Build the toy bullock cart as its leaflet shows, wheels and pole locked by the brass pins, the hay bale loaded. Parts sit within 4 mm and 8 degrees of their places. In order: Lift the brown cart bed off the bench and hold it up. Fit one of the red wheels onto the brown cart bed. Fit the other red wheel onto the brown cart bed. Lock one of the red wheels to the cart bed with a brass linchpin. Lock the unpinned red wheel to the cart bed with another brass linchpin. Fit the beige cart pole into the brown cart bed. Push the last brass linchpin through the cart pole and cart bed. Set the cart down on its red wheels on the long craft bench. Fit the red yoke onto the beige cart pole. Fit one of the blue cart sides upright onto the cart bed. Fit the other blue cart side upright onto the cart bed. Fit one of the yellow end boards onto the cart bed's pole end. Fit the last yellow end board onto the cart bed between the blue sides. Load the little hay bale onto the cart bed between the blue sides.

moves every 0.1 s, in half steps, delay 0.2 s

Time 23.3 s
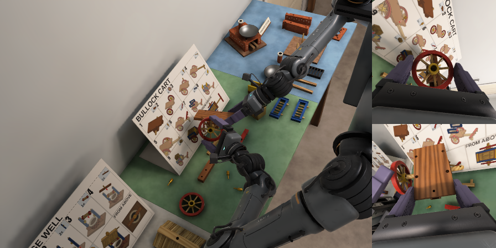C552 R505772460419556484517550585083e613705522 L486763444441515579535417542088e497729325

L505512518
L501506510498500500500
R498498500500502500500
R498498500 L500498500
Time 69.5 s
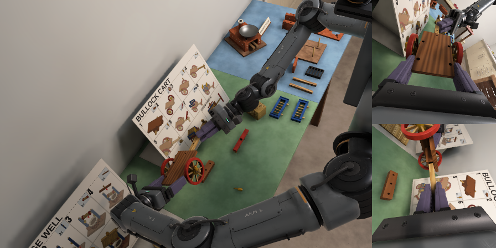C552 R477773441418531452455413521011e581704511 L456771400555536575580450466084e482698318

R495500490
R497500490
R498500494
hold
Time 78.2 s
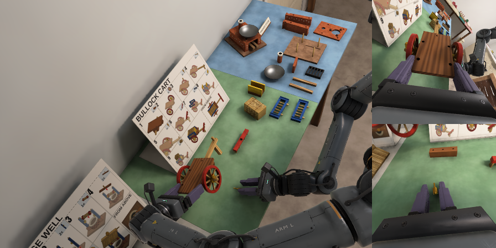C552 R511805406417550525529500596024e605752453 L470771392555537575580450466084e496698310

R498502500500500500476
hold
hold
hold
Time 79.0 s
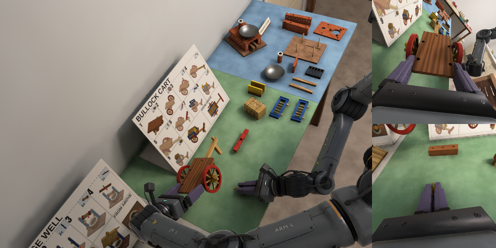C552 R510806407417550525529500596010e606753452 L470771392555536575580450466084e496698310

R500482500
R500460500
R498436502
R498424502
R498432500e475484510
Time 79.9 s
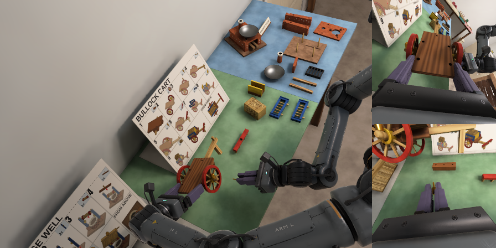C552 R510788407417550525529500596010e600749457 L470771392555537575580450466084e496698310

hold
R511510515500492500500
R526520532500482500500
R544526553500472500500
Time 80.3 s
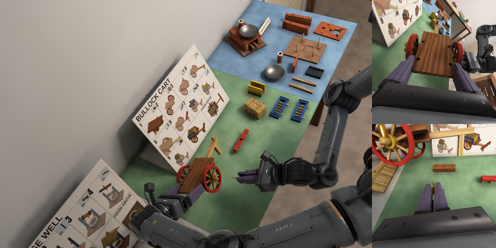C552 R510787407417550524528500596010e600749457 L470771392555537575580450466084e496698310

R554532562500466500500
R552542558500464502500
R543552545498466500500
R528552526498476498500
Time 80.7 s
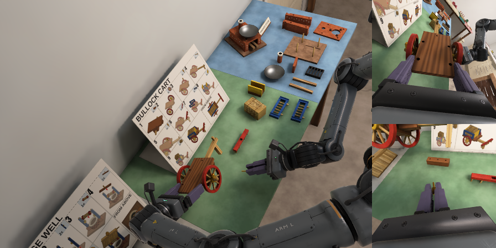C552 R520794418414550507508499600010e612745478 L470771392555536575580450466084e496698310

R513542511500486500500
R502532502500494500500
R500524500500498500511
hold
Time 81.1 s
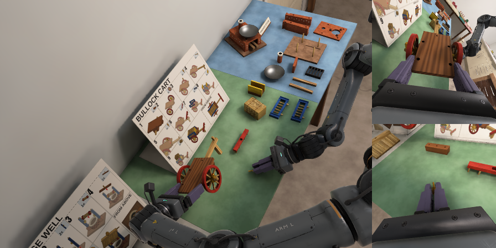C552 R525804423414550493492500600010e620739489 L470771392555537575580450466084e496698310

R500504500
hold
hold
hold
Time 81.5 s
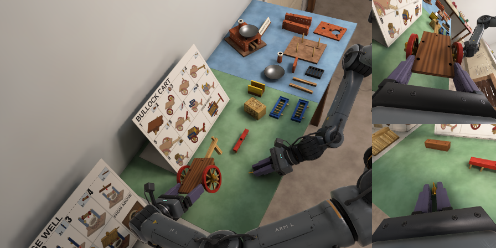C552 R525806423414550493492500600021e620740489 L470771392555537575580450466084e496698310

hold
hold
R498502502
R498504502500500500479
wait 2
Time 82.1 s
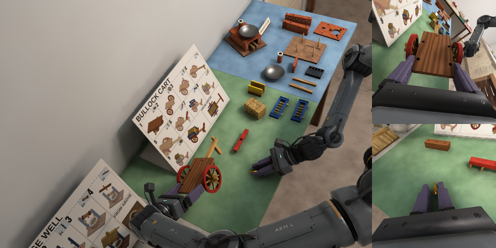C552 R525806423414550493492500600021e620740489 L470771392555536575580450466084e496698310

hold
hold
hold
hold
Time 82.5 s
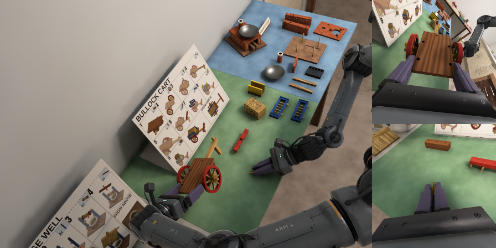C552 R525806423413550492491500600010e620740489 L470771392555537575580450466084e496698310

hold
R498484504
R498464504498502498500e497484518
R499454508488508493500
R503456512481516489500
R505456514475520486500
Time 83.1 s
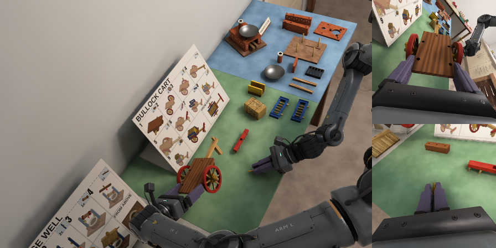C552 R525802424414550493492501600010e620738490 L470771392555536575580450466084e496698310

R505454516473520484500
R507452521475520484500
R506454522475520484500 L502500502502500500500
R508456523473520484500 L515502513504498506500
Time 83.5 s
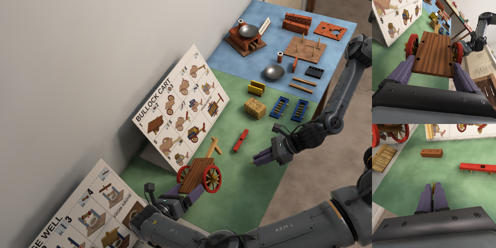C552 R526793427419558495507518598010e623734496 L470771392555537575580450466084e496698310

R508456525473520486500 L532504526505496514500
R510456527475520486500 L547504539508496523500
R510458529475520484500 L559504550512496527500
R510458531473520484500 L564502557512494529500
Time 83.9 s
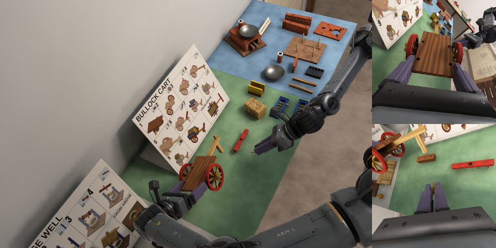C552 R528782432425566495524535590010e629729501 L474772395552539576583455467084e498700305

R512460533473520484500 L568502559512494529500
R512464533475520484500 L570502561512494529500
R512468533475520482500 L572504561512494529500
R510468533473520482500 L570502561514494529500
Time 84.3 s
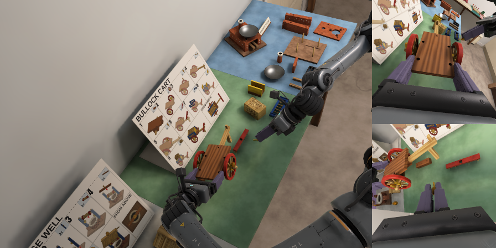C552 R530773439431572492542549577010e632725504 L488773407539543581592477468084e503703296

R510470533473520482500 L570502561514496529500
R512474533475520484500 L572504561512496529500
R512476533475522484500 L572504561512494531500
R510478531473522484500 L568502557512494529500
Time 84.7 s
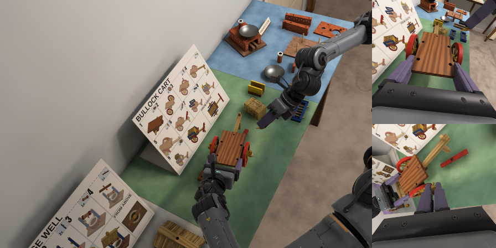C552 R533765446439578487559556559010e629720508 L503774420526543587596501471084e505709295

R506480530473520484500 L563500552510494527500
R506484530475520484500 L553500546508496525500
R506488528475520484500 L544502537509498521500
R504492526475520484500 L528500524507498513500e505518520
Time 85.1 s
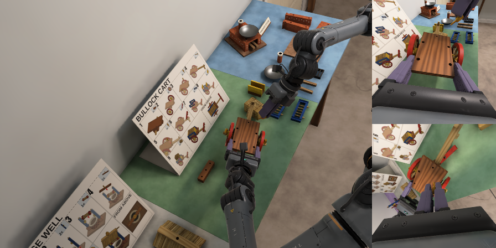C552 R535761453446582481573557537010e631714511 L518775433512541591594525477084e508717300

R504496522475520486500 L517500513504498506500
R500500522475520486500 L506498506502500504500
R501506520473520484500
R501510518473520484500 L500498500502500500500
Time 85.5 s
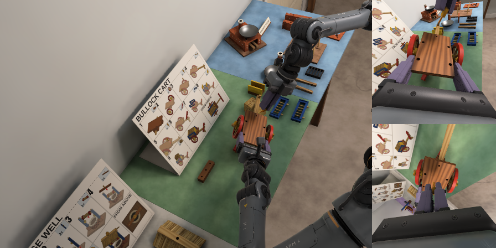C552 R536758459452583473584553514010e633711513 L525775439505538592591536480084e509722305

R499516516475520486500
R497518512477518488500
R495520508481516489500
R494526506488510493500
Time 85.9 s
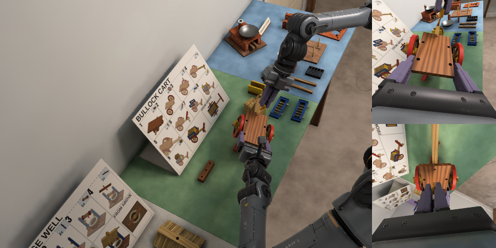C552 R536761463456582463590543490010e635711513 L525775439505538592591537480084e509722305

R490528503
R492518501
hold
hold
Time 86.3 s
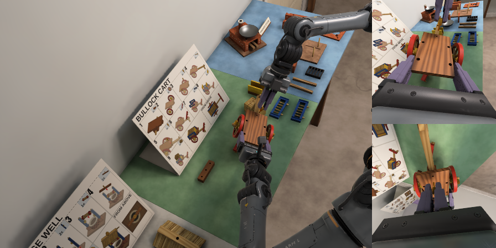C552 R535766464458580458591537479010e635714511 L525775439505538592591537480084e509722305

hold
R498510502498500500500
R496520502
R494518502498498500500
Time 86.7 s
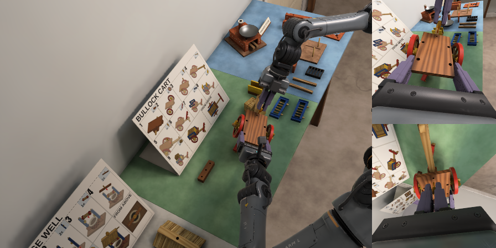C552 R534767465457580458590537479010e635714511 L525775439505538592591537480084e509722305

R496510500
R496504502
R498504500
R498504500
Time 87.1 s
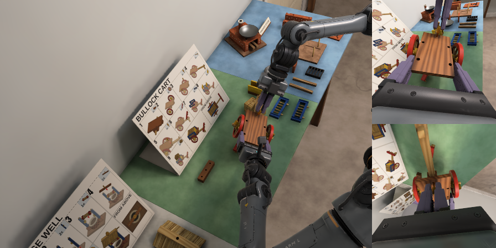C552 R533770465458580457591537480010e634715511 L525776439505538592591537479084e509722305

hold
hold
hold
R496510502
R492520501498500502500
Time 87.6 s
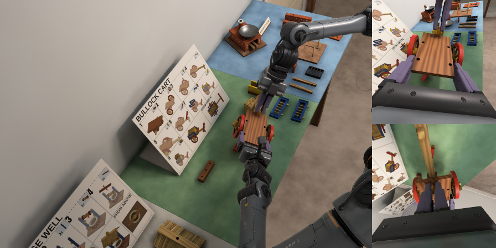C552 R533771465458580457591537480010e634716510 L525775439505538592591537480084e509722305

R494516500
hold
hold
R500500500500500500510
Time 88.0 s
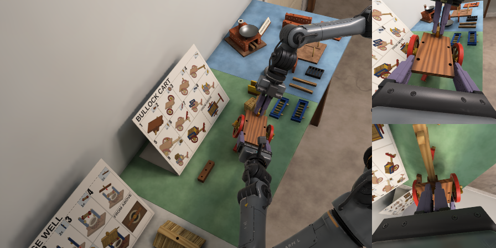C552 R532774465457579456590537479010e634717510 L525776439505538592591537479084e509722305

hold
hold
hold
hold
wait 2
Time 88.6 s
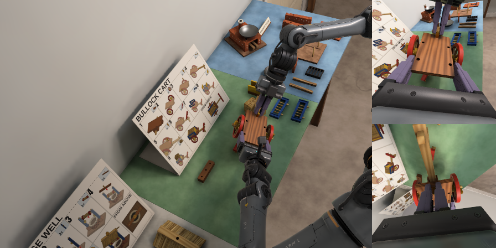C552 R532774465457579456590537479016e634717510 L525775439505538592591537479084e509722305

hold
hold
hold
R498498502
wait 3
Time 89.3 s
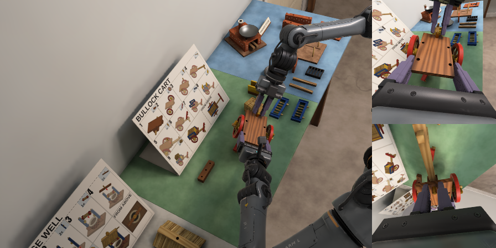C552 R532774465457579456590537479020e634717510 L525776439505538592591537480084e509722305

R508486505502498500500 L498500496
R515472509504496502500 L495500488502498498500
R519470513512492505500 L490504465503494492500
R521478515519486509500 L484506443503490488500
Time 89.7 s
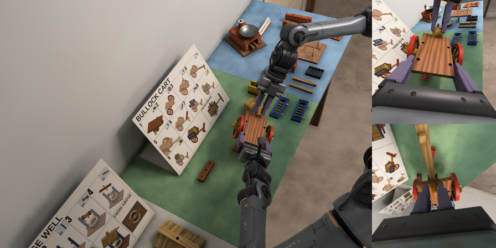C552 R533772466457579457590538481020e634716510 L525776438505538592591537480084e509722304

R521484517523482512500 L479506420501488486500
R525490522525480512500 L476504410501488484500
R524494526525480512500 L474504408503488484500
R526498524525480512500 L474504408503486484500
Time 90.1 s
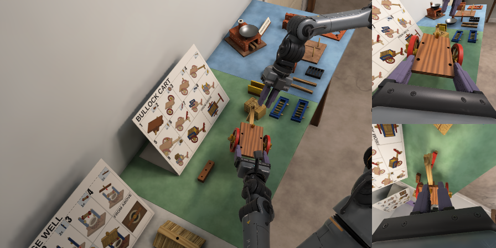C552 R538767470456582464589546497020e639712512 L521777424501538593595528487084e512719294

R526500526525482512500 L476506408501486484500
R526502526525482512500 L474510406501486484500
R524504528525482512500 L474518410501486482500
R526506528525480512500 L476530414501484482500
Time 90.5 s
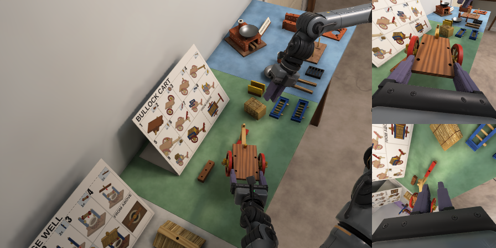C552 R543767475453584474583552519020e646707514 L515778403496537593599516497084e517710278

R526506526523480512500 L481540431501484482500
R524504526523482512500 L487548451501486484500
R520502523523484512500 L492540477503492490500
R519502521519486511500 L496530496
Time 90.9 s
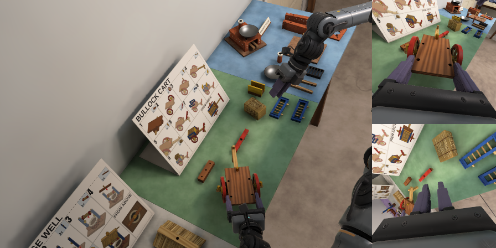C552 R549768481449584482574554541020e655702515 L511786386491538592600502509084e522704270

R515500517515488509500 L500526502
R509498513512490505500 L500524500498500502510
R506498504506494502500 L500518498496500500509
L500506500498500500500
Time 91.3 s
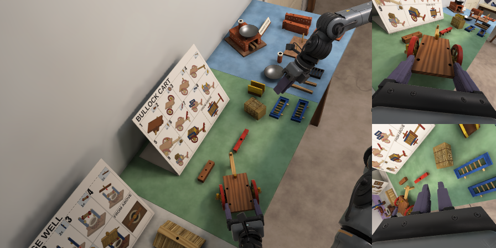C552 R553768485444582488565552556020e662697514 L510793385490537592599500511084e523708271

R500500500 L500502500
hold
hold
hold
hold
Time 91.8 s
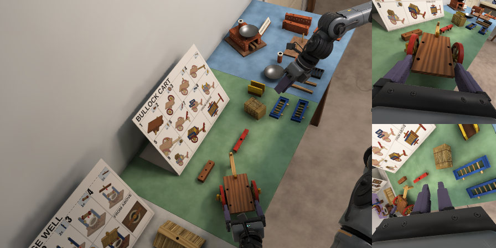C552 R553768486444582489563551558020e663696514 L510794385490538592599500511093e523709272

R492504497504492504516 L501496488
R485508491507484509500 L502490476
R479512485507476513500 L502488470500498500500
R475514482509470515500 L500484470498496500500
R475516484511468515500 L494476470494490498500
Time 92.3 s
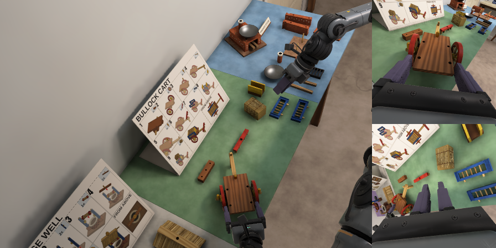C552 R552769485442580488558552563026e663697514 L510793382490538592599500511093e523707270

R473516482509468517500 L484466473492484497500
R473516482509470517500 L473460482492480497500
R473516484511470515500 L466456494490478495500
R473516482511468515500 L460454505490478495500
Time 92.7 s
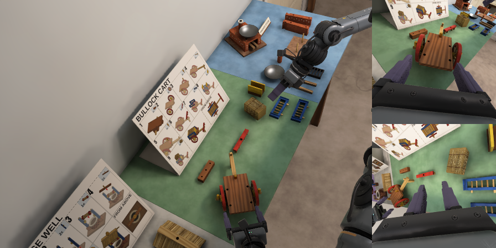C552 R546772481437575478535552578036e661701513 L509788376483542589598500519093e525700265

R473516480509468517500 L455454511490478497500
R473516482509468517500 L455454515490480497500
R473516482511468515500 L459456517490480497500
R473516480511468515500e468518500 L461460515490482497500
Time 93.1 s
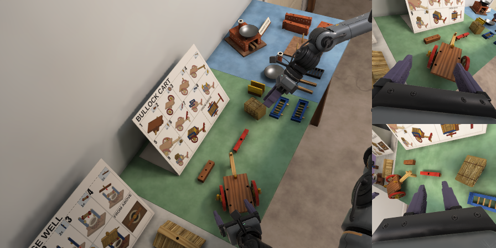C552 R540776477435569469509548587036e657707512 L500778376470549582594499535093e526693263

R473516480509470517500 L467466512492484497500
R475516482509470517500 L476474506494488498500
R475518482511468515500 L484482503496490498500
R473518482511468515500 L488486501498494498500
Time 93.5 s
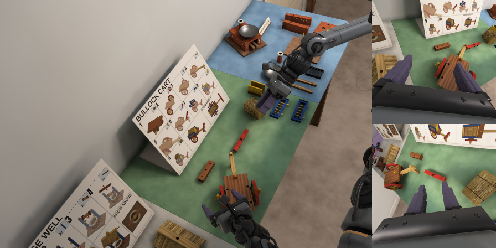C552 R534779473436564458482541589036e650711512 L491769379460555573588500548093e524691263

R475518480511468515500 L494494502498496500500
R477516482511470515500 L498498500
R477518482509470515500
R475518482509468515500
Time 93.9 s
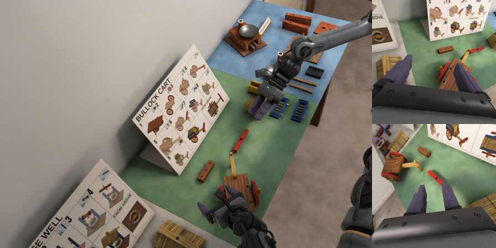C552 R528783469440560448456530585036e641716511 L489766379457557570585500553093e524690263

R475518482511468515500
R477516484511468517500
R479516483509468515500
R481514485509472515500
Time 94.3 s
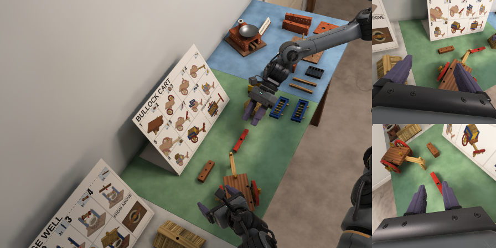C552 R523787465447558438434518573036e630718509 L489766379456557570585500553093e524690263

R481514487509474513500
R487512489507478511500
R489508491505484508500
R494504496504492504500
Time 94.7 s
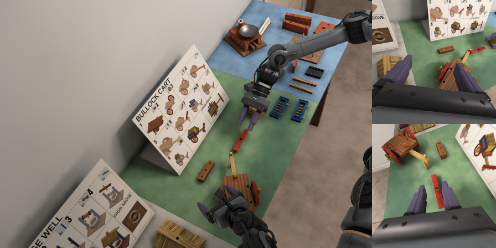C552 R519791461455557431418505557036e619718507 L489766379457557570585500553093e524690263

R500502498
hold
hold
R495516492
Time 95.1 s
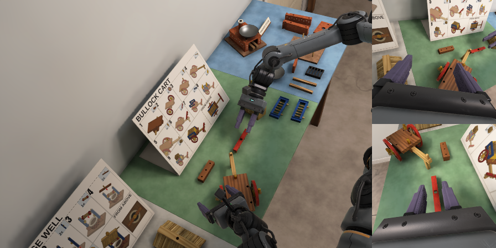C552 R517792460458557429414500551036e615718506 L489766379457557570585500553093e524690263

R491534483500498500500
R491536481
R491530485
R493526489
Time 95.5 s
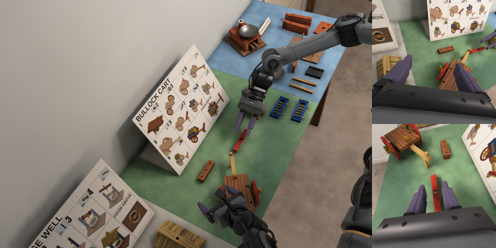C552 R516795458459557429414500550036e613719504 L489766379457557570585500553093e524690263

R495522492
R498514494
hold
hold
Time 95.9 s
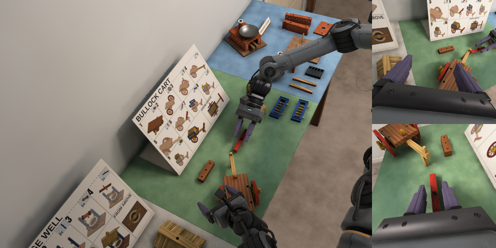C552 R515801456459557429413500550036e610722501 L489766379457557570585500553093e524690263

R500498500500500500464
hold
hold
hold
hold
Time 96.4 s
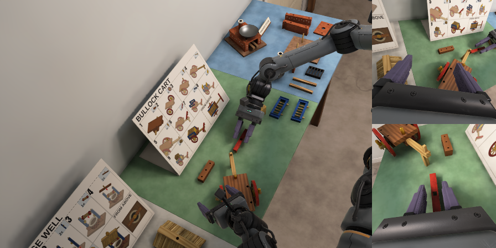C552 R515802455459557429413500550036e610722501 L489766379457557570585500553093e524690263

hold
hold
hold
hold
